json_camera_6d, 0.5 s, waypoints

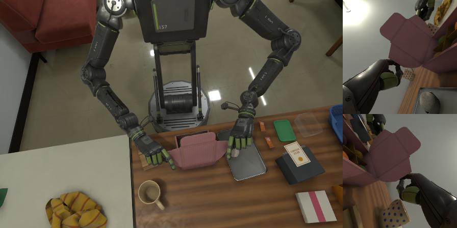R -44 208 765, 26 94 20, 67 -3 -74, 0, tips 33 78 94, 29 109 121, 5 40 64, -10 37 59, -22 37 55. L 264 152 771, 8 98 19, 60 -20 77, 0, tips 33 -78 94, 29 -110 122, 5 -40 64, -10 -38 59, -22 -38 55. Base. Camera 876, -6 -45 -89
{"right": {"position": [-0.044, 0.208, 0.765], "rotation": [0.691, -0.327, 0.644, 0.675, -0.026, -0.738], "gripper": 0.000, "thumb": [0.033, 0.078, 0.094], "index": [0.029, 0.109, 0.121], "middle": [0.005, 0.040, 0.064], "ring": [-0.010, 0.037, 0.059], "little": [-0.022, 0.037, 0.055]}, "left": {"position": [0.264, 0.152, 0.771], "rotation": [-0.796, -0.052, 0.603, 0.600, -0.199, 0.775], "gripper": 0.000, "thumb": [0.033, -0.078, 0.094], "index": [0.029, -0.110, 0.122], "middle": [0.005, -0.040, 0.064], "ring": [-0.010, -0.038, 0.059], "little": [-0.022, -0.038, 0.055]}, "base": [0.000, 0.000, 0.000]}

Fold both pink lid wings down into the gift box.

{"right": {"position": [-0.049, 0.196, 0.775], "rotation": [0.808, -0.205, 0.553, 0.581, 0.118, -0.805], "gripper": 0.000, "thumb": [0.033, 0.078, 0.094], "index": [0.029, 0.110, 0.121], "middle": [0.005, 0.040, 0.064], "ring": [-0.010, 0.037, 0.059], "little": [-0.022, 0.037, 0.055]}, "left": {"position": [0.261, 0.139, 0.782], "rotation": [-0.852, 0.090, 0.515, 0.470, -0.300, 0.830], "gripper": 0.000, "thumb": [0.033, -0.078, 0.094], "index": [0.029, -0.110, 0.121], "middle": [0.005, -0.040, 0.064], "ring": [-0.010, -0.038, 0.059], "little": [-0.022, -0.038, 0.055]}, "base": [0.000, 0.000, 0.000]}
